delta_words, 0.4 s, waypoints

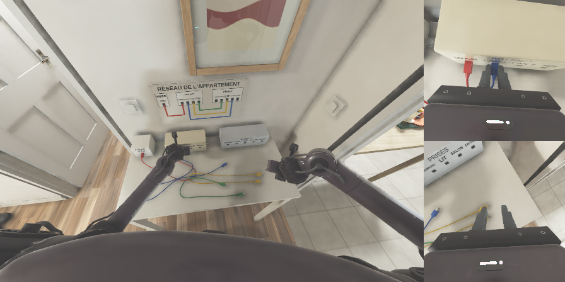R 294 593 299, 17 87 47, 95 -1 -32, 30. L -177 692 461, -7 81 58, 99 0 13, 14. Base. Head 5 52. Camera 738, 0 79 61, 100 0 0

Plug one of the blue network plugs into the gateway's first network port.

R right 0 L near 1 tipaway 0 open 14 B500500500 E500500
